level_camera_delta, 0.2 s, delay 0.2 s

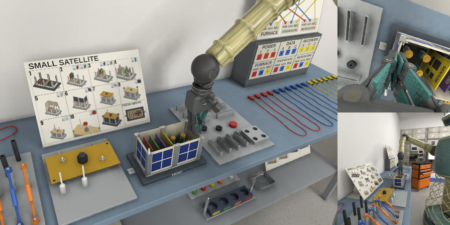R 144 599 769, 0 100 0, -88 0 -48, 2. Camera 1518, 5 57 82, 100 -9 0

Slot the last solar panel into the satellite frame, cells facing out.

R499501500500500500515
